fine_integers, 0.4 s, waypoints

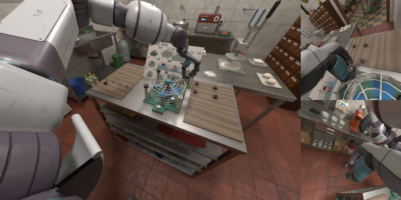R 620 -439 284, 0 0 -100, -100 9 0, 36, tips 21 30 153, 30 86 155, 6 86 155. L 813 298 146, 0 0 -100, -86 51 0, 35, tips 21 -30 153, 30 -85 154, 6 -86 155. Base. Head 45 45. Camera 215 57 497, 50 50 -70, 71 -71 0
61980,-43940,28419,-21206,23135,29,3551,2138,2987,15294,2993,8573,15487,571,8581,15468,81329,29785,14613,-15481,27301,30,3465,2135,-3035,15321,2976,-8526,15441,608,-8554,15494,0,0,0,7835,7800

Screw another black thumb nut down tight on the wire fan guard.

61973,-43917,28442,-21208,23133,18,3558,2073,3015,15298,2997,8576,15499,562,8556,15465,81268,29648,14521,-21096,23227,58,3534,2073,-3079,15323,2976,-8592,15459,608,-8558,15490,-9,0,1,7814,7799
